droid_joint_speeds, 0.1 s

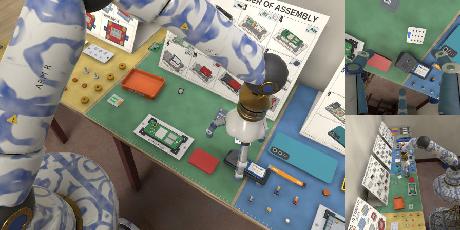R joints -13 47 -49 102 42 53 31, 485 -177 60, -4 0 -100, 9 -100 -1, 135, tips 0 -75 147, 66 38 147, -66 38 147. Torso joints 539. Base. Camera 141 -272 647, 44 39 -81, 65 -76 -1

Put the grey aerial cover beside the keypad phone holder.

[0.02, 0.27, -0.04, -0.36, -0.11, 0.44, 0.46, 0.16, 0.000, 0.038, -0.005, -0.039, -0.028, -0.005, 0.038, -0.028, -0.006, 0.000, 0.000, 0.000, 0.00]
